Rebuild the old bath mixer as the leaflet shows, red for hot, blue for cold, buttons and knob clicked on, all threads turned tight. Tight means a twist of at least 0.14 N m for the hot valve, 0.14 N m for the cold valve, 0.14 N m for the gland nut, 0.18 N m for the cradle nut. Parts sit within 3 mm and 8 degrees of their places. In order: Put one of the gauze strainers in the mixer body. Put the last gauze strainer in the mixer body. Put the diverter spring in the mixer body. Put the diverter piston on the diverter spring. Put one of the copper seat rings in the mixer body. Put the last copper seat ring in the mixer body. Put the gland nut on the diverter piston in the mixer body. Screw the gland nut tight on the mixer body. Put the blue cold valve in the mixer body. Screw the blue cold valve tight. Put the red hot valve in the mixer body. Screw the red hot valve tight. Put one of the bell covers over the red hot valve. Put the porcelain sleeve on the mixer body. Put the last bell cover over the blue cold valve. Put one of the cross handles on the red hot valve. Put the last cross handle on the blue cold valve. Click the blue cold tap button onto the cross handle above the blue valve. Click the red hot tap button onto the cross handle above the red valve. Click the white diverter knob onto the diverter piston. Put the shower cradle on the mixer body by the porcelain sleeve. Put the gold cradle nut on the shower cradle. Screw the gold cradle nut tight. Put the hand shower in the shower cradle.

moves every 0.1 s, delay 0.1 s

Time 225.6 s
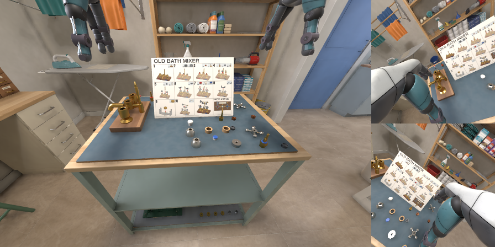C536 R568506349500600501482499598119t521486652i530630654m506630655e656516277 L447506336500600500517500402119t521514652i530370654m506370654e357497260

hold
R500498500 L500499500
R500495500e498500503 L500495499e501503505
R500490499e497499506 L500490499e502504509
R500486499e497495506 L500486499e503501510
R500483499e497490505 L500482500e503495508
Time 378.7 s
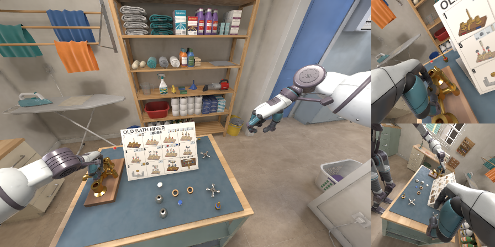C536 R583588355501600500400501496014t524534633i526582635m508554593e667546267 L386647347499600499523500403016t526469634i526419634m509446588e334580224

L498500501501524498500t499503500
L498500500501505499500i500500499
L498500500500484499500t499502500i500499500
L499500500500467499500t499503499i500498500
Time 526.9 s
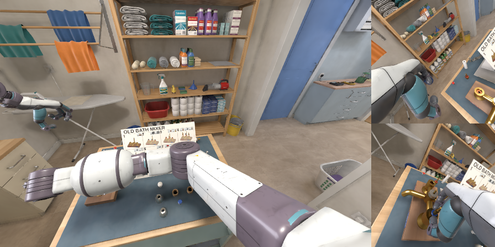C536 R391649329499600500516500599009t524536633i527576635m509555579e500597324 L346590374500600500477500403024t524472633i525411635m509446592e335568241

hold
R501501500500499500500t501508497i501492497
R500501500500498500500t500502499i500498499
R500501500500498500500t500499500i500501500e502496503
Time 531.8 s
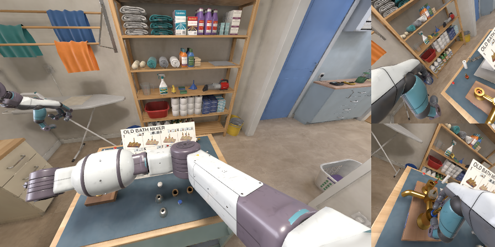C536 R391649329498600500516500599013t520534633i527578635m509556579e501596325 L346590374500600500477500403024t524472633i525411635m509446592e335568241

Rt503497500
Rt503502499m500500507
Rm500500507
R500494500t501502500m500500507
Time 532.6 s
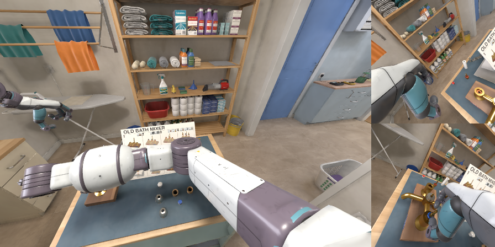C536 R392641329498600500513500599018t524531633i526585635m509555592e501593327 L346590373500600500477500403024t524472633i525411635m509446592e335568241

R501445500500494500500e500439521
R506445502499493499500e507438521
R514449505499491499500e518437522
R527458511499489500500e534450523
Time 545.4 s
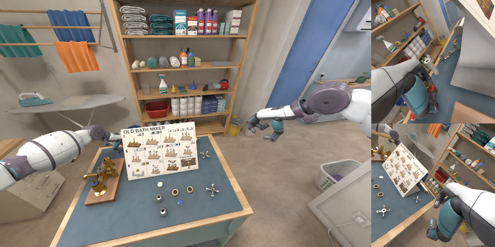C536 R584593353498600500441499581018t524531633i526585635m509555592e672543244 L396662399500600500447500415009t524463633i526422635m509445579e352581272

Le498478507
Le499478507
Le499478508
L500501499e500479509
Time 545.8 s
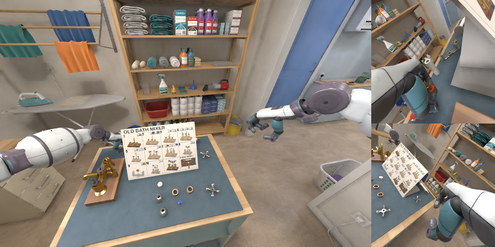C536 R584593353498600500441499581018t524531633i526585635m509555592e672543244 L395662400500600501447501415009t524463633i526422635m509445579e351573275

Le500479509
Le501480508
hold
hold
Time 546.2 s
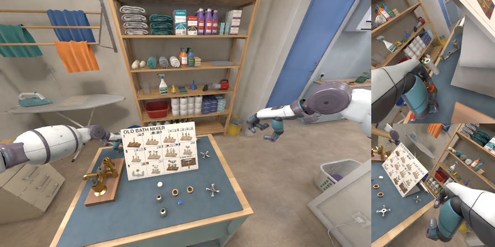C536 R584593353498600500441499581018t524531633i526585635m509555592e672543244 L395662399500600500447500415009t524463633i526422635m509445579e351564278

hold
hold
L500490499500501500500
L500479498
L498466493500503500500e491482490
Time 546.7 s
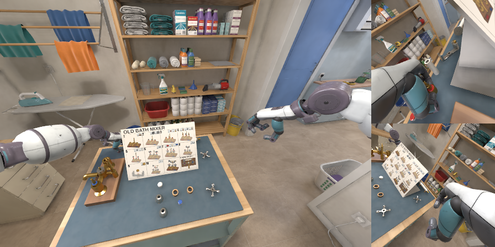C536 R584593353498600500441499581018t524531633i526585635m509555592e672543243 L396660399500600500446500416009t524463633i526422635m509445579e351563278

L494463484500505500500e487481483
L488466470500508500500e481484471
L485473458499510499500e477490462
L482478451499512499500e477494457
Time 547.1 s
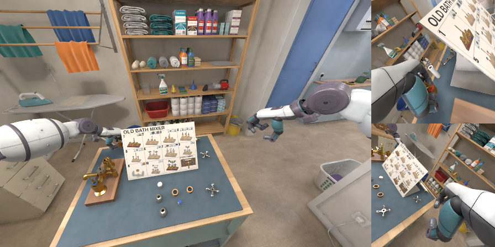C536 R584593353498600500441499581018t524531633i526585635m509555592e671543244 L392646391500600501440500420009t524463633i526422635m509445579e345556271

L481480451499512499500e479495456
L482482455499511500500e483495459
L486489459499510500500e487497466
L491501472499507499500e492501477
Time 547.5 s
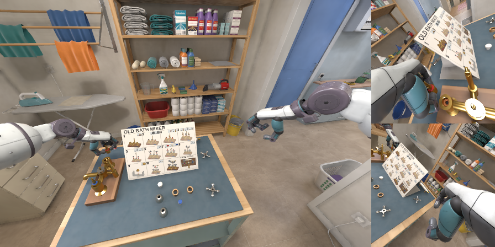C536 R584593353498600500441499581018t524531633i526585635m509555592e672543244 L385639372499600501428500431009t524463633i526422635m509445579e337553254

L494512485499504499500e497504491
L498517494
L499511499499501500500
hold
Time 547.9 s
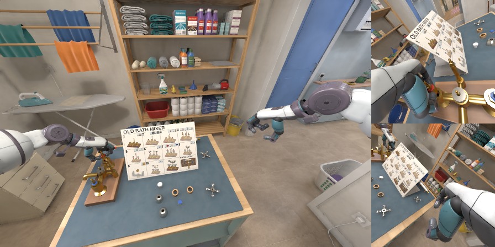C536 R584593353498600500441499581018t524531633i526585635m509555592e672543243 L383643365500600501424501434009t524463633i526422635m509445579e335554247

L500500500
hold
hold
hold
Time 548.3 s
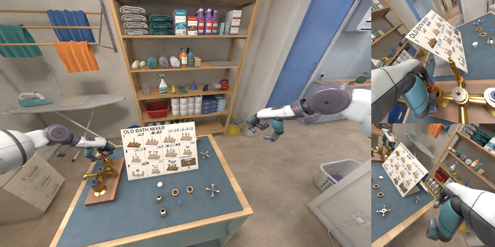C536 R584592353498600500441499581018t524531633i526585635m509555592e672543244 L383643366500600500424500435009t524463633i526422635m509445579e335555248

L499505502
L499508503
L499508502
L500505501
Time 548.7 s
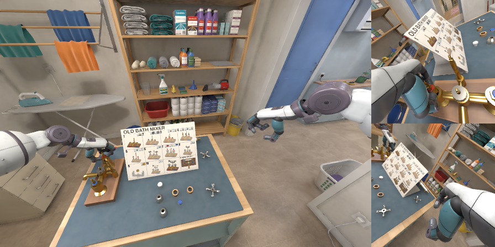C536 R584593353498600500441499581018t524531633i526585635m509555592e672543243 L383645366500600500424500435009t524463633i526422635m509445579e335556249

L500503500
L500504500
L500503500
L500503500
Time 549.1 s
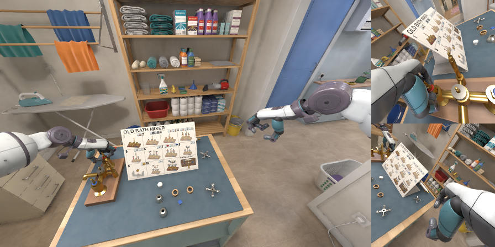C536 R584592353498600500441499581018t524531633i526585635m509555592e672543244 L383647367500600500424500435009t524463633i526422635m509445579e335556249

hold
hold
hold
L500502500t501491497i502510495
L500504500t502487496i503513494
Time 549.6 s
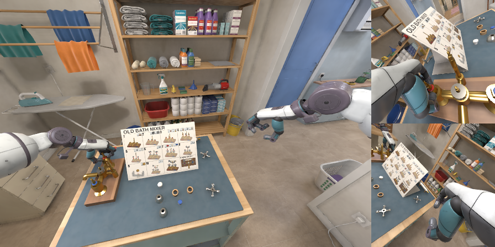C536 R584593353498600500441499581018t524531633i526585635m509555592e672543244 L383648367500600500424500435009t524463633i526422635m509445579e336557249

L500504500i503514493
L500502500500503500500m500499499
L501501500500516500500t502486495
L502500500500531500500e510509523
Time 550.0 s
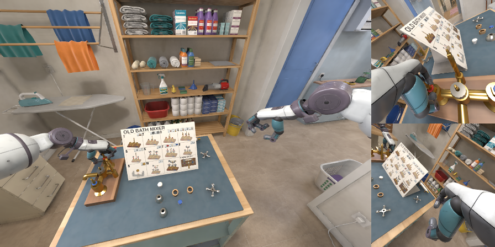C536 R584593353498600500441499581018t524531633i526585635m509555592e672543243 L383649367500600500423500436008t524463633i527423635m509445579e336558250

L502501500500544500500
L502501500499552500500e522511546
L503501499499556500500
L503500499499557500500e531505554
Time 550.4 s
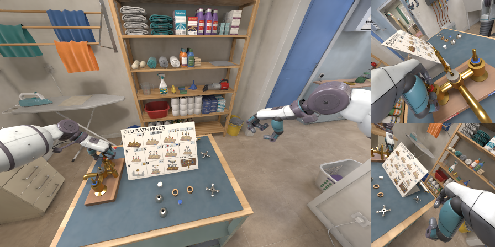C536 R584593353498600500441499581018t524531633i526585635m509555592e672543244 L384649367500600501400500495008t524462633i527423635m509444578e342562262

L502500498499557500500
L502500498499557501500e533498548
L501500497499557502500
L501500497499558502500e526492535
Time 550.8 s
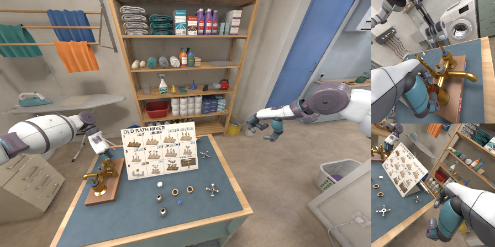C536 R584593353498600500441499581018t524531633i526585635m509555592e672543244 L384649367502600502427500568008t524463633i527423635m509444578e353564281

L500500497499558502500
L500500497499556502500e514488519
L499500497499540502500
L499500498500521502500
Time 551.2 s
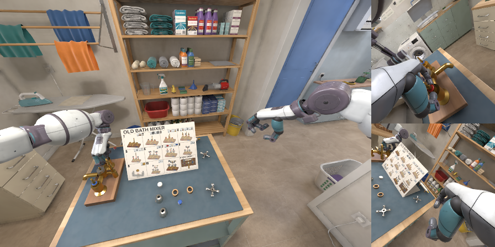C536 R584593353498600500441499581018t524531633i526585635m509555592e672543244 L385649365502600500496500600009t525463633i527423635m509444578e361561291

L499500499500507502500
hold
L499500499
hold
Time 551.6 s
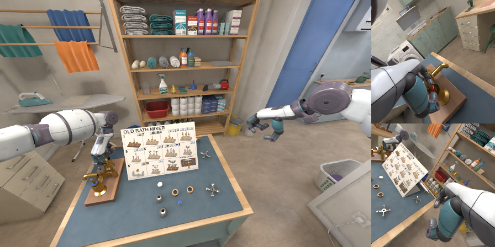C536 R584593353498600500441499581018t524531633i526585635m509555592e672543244 L385649365501600500507500600009t525463633i527423635m509444578e362559293

hold
L500498499t500492497i501508497
L500496499500498501500t500499500i500502500
L500496499500497500500t500501500i500499500
L500496499501494500500
L501497500501476501500t500500499i500499499
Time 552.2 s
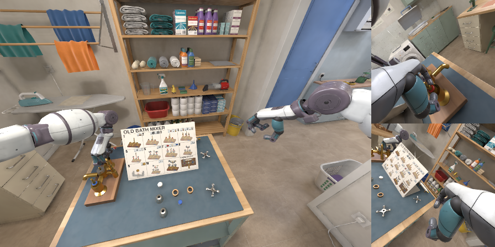C536 R584593353498600500441499581018t524531633i526585635m509555592e672543243 L385649365501600500505500600012t525465634i527422636m509444578e362559292

L501499501500457501500t500500499i500499499e494507491
L499501502500446500500t500503499i499496499
L497501502500444500500t500505501i499493500m500501506e481506476
L497501500500443499500t500505500i499494500m500501507
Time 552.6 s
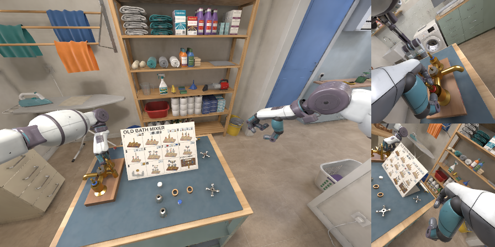C536 R584593353498600500441499581018t524531633i526585635m509555592e672543243 L385648366499600500449499586015t525467634i527419634m509444578e360562289

L497500500501443499500t500504499i499497501m500500507e471503460
L497500501501443499500t500500498m500500507
L498499501501443499500t500498499m500500507e468496449
L498502500501442499500i500501500m500501506
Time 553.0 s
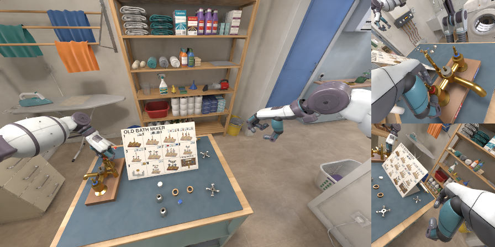C536 R584593354498600500441499581018t524531633i526585635m509555592e672543244 L384648367499600499403499524021t525471633i525415635m509445588e349563276

L497500500502443499500i500502500e470490444
L497498500502448499500t500501500i501505500
L498499499502455499500t500501500i501505500
L500500499502470499500i501505500
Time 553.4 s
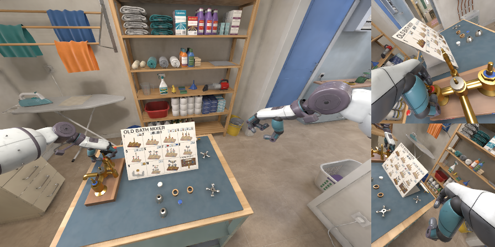C536 R584592353498600500441499581018t524531633i526585635m509555592e672543244 L383648367500600498413499451017t525470633i526418635m509446593e339560256

L500500500502488499500i500505500
L501500501502511500500i500501500e502501506
L501501500501530500500t500495499i501503498m500500499
L501501501500545500500t500490498i501507496m500500496
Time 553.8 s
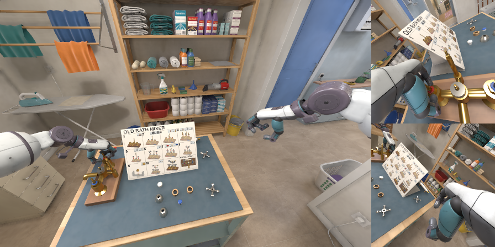C536 R584593353498600500441499581018t524531633i526585635m509555592e672543244 L383648367500600500416500446016t525470633i526422635m509446593e336558251

L502501501500553499500t501486496i502512494e523512547
L503500500499557499500t501489496i502512495m500500496
L503499500499558500500t501488496i502512495m500500496e531504555
L503500499499558501500i503513495m500500496
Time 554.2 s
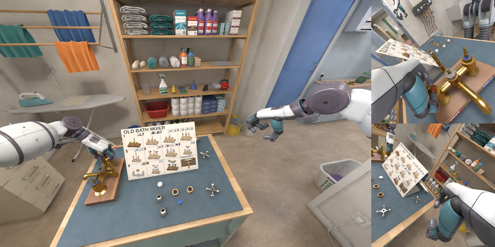C536 R584593353498600500441499581018t524531633i526585635m509555592e672543244 L384648367501600501401501516009t525465632i527424634m509446588e344563267

L503500499499558501500i502513495m500500496e532499549
L502500499499558501500t501488495i502513494m500500496
L502500498499558502500t500490496i501510495e527493535
L502500498499558502500t500496498i501504498m500500501
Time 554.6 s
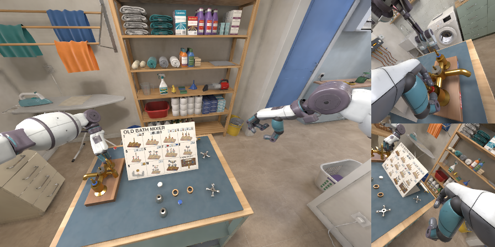C536 R584593353498600500441499581018t524531633i526585635m509555592e672543244 L385648366502600502435500576009t525464633i527424635m509445583e356563284

L502500498499556502500t499500500i501500500m500500503e516488520
L501500499499540502500t500501500i501499500
Lt499502500m500500501
L501501500499486501500i500499499
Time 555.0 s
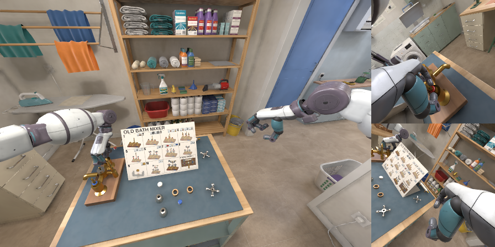C536 R584593353498600500441499581018t524531633i526585635m509555592e672543244 L384648365501600501504499600011t525465633i527423635m509445585e361559292

L501501501499460501500t499503500i500498499e496508494
L499501502499446501500t499506501i499493500m500500502
L498500502500443500500m500500505e482508478
L498500502500443500500t500502500i499495501m500500506
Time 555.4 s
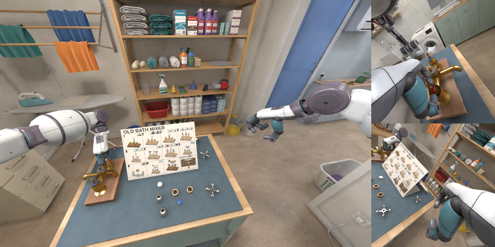C536 R584593353498600500441499581018t524531633i526585635m509555592e672543244 L385648366499600500452500588018t524470634i527418635m509446586e360562290

L498500501501442500500t500498499i499498500m500500505e471503462
L498500501501442499500t500496499
L497499501501442499500i499500500e467497448
L497500500501443499500m499500501
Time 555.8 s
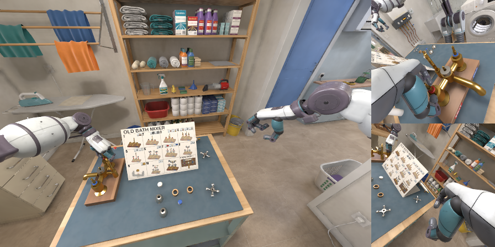C536 R584593353498600500441499581018t524531633i526585635m509555592e672543244 L384648367499600499404499527018t524469633i526415635m509446592e350563276

L497499500502443499500i500501500e471490445
L498500499502447499500t500501500i501505500m500500501
L499498499503453499500
L500500499502468499500i500505500
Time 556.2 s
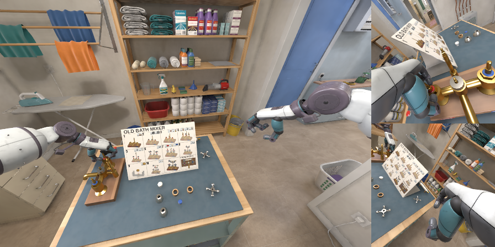C536 R584593353498600500441499581018t524531633i526585635m509555592e672543244 L383648367499600498412499453016t524469633i526418635m508446593e339560257

Li500505500
L501500501501509499500i500505500e501501504
L500501501501528500500t500497499i500502499m500500499
L501501501501543500500t500498500i500500499m499500500
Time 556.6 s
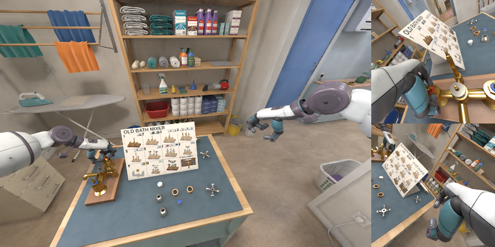C536 R584593353498600500441499581018t524531633i526585635m509555592e672543244 L383648367500600500417500445014t524469633i526423636m509446593e336558251

L502500500500552499500t500495500i500500499e522511545
L503500499499557499500t500496500m500500501
L503499500499558500500t500498499i500503499m501500500e531504556
L503501499499558501500t500493497i501508497m501500497
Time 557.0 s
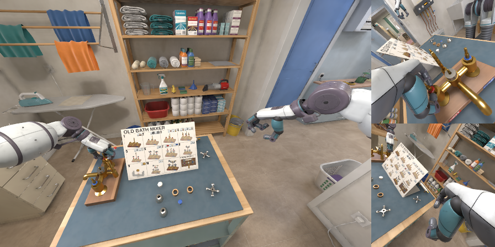C536 R584593353498600500441499581018t524531633i526585635m509555592e672543244 L384648367501600502401501514011t524466633i526422635m508446593e344563267

L503500499499558502500t501488495i502513494m500501496e533499549
L502499499499558502500t501488495m500501496
L502499498499558502500t501486495i502513495m500500496e528492536
L502499498499558502500m500500496
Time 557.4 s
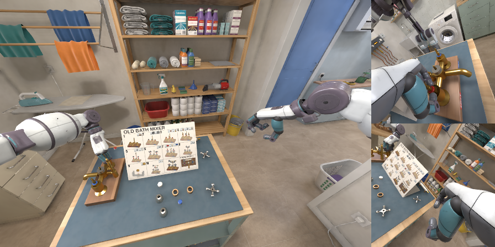C536 R584593353498600500441499581018t524531633i526585635m509555592e672543244 L385649366502600502442499581009t524465633i527424634m509447589e356563284

L501499498499557502500t502486495m500500496e515488521
L501499499499541502500t502486494m500500496
L502499499499522502500
Lm500500496
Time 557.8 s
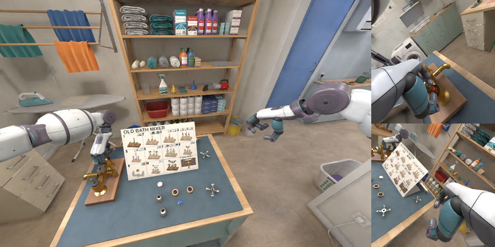C536 R584593353498600500441499581018t524531633i526585635m509555592e672543244 L384648365502600501504499600009t524465634i526424635m509446584e361560292

hold
hold
Lm500499498
hold
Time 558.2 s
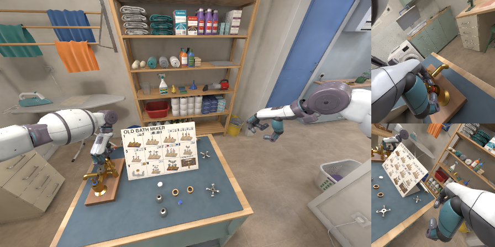C536 R584593353498600500441499581018t524531633i526585635m509555592e672543244 L385648365501600500507499600009t524465634i526424635m509446581e362559292

L501499500500500500500
hold
hold
hold
L502500500500499501500t501490496i502509496m500499500
